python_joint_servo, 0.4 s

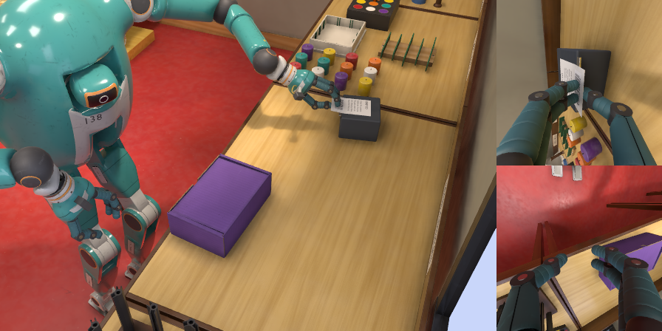R joints 62 92 -49 123 104 -63 -47, 402 -255 124, 11 37 -92, -5 93 37, 35, tips 0 -27 146, 12 26 147, -12 26 147. L joints 31 71 -27 109 11 -63 77, 580 464 83, 79 37 -49, -45 -19 -87, 0, tips 0 10 146, 12 -8 148, -12 -8 148. Torso joints 459. Base. Camera 1057 -641 933, -42 60 -68, 82 57 -1
right.servo_j([1.085, 1.613, -0.857, 2.151, 1.816, -1.101, -0.816])
right.gripper.move(0.035)
right.move_thumb(0.000, -0.027, 0.146)
right.move_index(0.012, 0.026, 0.147)
right.move_middle(-0.012, 0.026, 0.147)
left.servo_j([0.539, 1.234, -0.467, 1.905, 0.185, -1.099, 1.341])
left.gripper.move(0.000)
left.move_thumb(0.000, 0.010, 0.146)
left.move_index(0.012, -0.008, 0.148)
left.move_middle(-0.012, -0.008, 0.148)
torso.move(0.459)
base.move(0.000, 0.000, 0.000)

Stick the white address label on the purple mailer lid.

right.gripper.move(0.036)
right.move_thumb(0.000, -0.027, 0.145)
right.move_index(0.012, 0.026, 0.146)
right.move_middle(-0.012, 0.026, 0.146)
left.servo_j([0.541, 1.233, -0.467, 1.901, 0.186, -1.097, 1.340])
left.move_thumb(0.000, 0.002, 0.142)
left.move_index(0.012, 0.000, 0.143)
left.move_middle(-0.012, 0.000, 0.143)
